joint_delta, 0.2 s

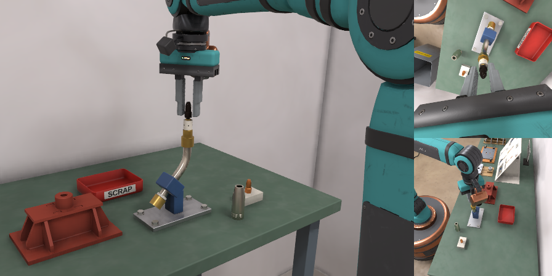R joints 11 -1 94 0 87 39, 632 -112 1027, 0 0 -100, 77 64 0, 22. Camera -84 340 1222, 78 -55 -29, -56 -82 3

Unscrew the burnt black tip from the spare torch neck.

R500500500501500830500
